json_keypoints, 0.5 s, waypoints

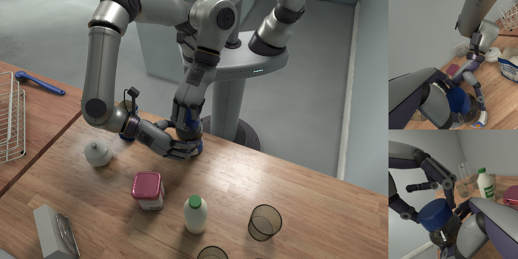R 510 -282 86, -35 78 -53, 92 38 -5, 68, tips 15 6 137, 26 91 138, 6 88 138, -15 85 134. L 505 -274 163, 1 1 -100, -79 61 0, 55, tips 17 -18 137, 26 -90 138, 6 -88 138, -11 -28 78. Camera 928 -320 654, -61 8 -79, 16 99 -2
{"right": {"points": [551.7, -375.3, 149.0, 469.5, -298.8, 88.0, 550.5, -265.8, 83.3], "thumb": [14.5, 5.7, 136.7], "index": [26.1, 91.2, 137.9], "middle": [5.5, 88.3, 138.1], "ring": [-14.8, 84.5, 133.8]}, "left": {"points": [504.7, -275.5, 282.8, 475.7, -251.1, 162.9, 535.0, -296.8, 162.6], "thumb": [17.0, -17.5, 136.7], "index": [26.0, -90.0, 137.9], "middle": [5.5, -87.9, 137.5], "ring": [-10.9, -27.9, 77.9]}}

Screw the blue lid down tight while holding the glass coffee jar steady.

{"right": {"points": [553.0, -375.5, 149.3, 477.6, -296.3, 88.0, 544.4, -269.0, 83.7], "thumb": [19.8, 49.9, 128.7], "index": [24.1, 66.2, 133.9], "middle": [5.5, 72.5, 134.0], "ring": [-14.8, 79.5, 132.8]}, "left": {"points": [505.6, -276.7, 279.5, 502.5, -246.2, 159.6, 509.6, -306.0, 159.3], "thumb": [20.2, -58.3, 124.6], "index": [24.0, -69.2, 134.9], "middle": [5.5, -64.4, 130.6], "ring": [-10.9, -27.7, 71.3]}}
